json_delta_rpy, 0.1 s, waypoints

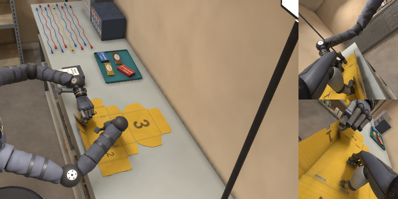R 599 -86 17, 1 1 -100, -1 100 1, 56, tips 15 11 124, 21 83 126, 4 82 126, -12 83 122, -27 85 109. L 498 1 67, 0 -50 -87, 1 87 -50, 36, tips 14 -12 112, 15 -82 114, 6 -44 74, -10 -40 66, -21 -39 59. Base. Camera 215 -1194 1260, 36 68 -64, 92 -39 10

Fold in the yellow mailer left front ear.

{"right": {"position": {"x": -1.1, "y": -1.4, "z": -22.4}, "rotation": {"roll": -0.6, "pitch": 0.9, "yaw": -0.6}, "grip": 0.43, "thumb": {"thumb_x": 3.9, "thumb_y": 8.6, "thumb_z": -0.1}, "index": {"index_x": -0.1, "index_y": -2.0, "index_z": -0.5}, "middle": {"middle_x": 0.0, "middle_y": 1.7, "middle_z": 0.6}, "ring": {"ring_x": 0.0, "ring_y": -0.2, "ring_z": 0.0}, "little": {"little_x": 0.1, "little_y": 0.9, "little_z": 0.1}}, "left": {"position": {"x": 3.9, "y": 0.2, "z": -2.0}, "rotation": {"roll": 0.0, "pitch": 0.3, "yaw": 0.0}, "thumb": {"thumb_x": 1.0, "thumb_y": 1.1, "thumb_z": 1.0}, "index": {"index_x": 0.0, "index_y": -0.8, "index_z": 0.0}, "middle": {"middle_x": 0.0, "middle_y": 0.0, "middle_z": -1.6}, "ring": {"ring_x": -0.1, "ring_y": 0.0, "ring_z": 0.2}, "little": {"little_x": 0.4, "little_y": 0.0, "little_z": 0.4}}, "base": {"forward": 0.8, "left": 0.0, "turn_left": 0.0}}
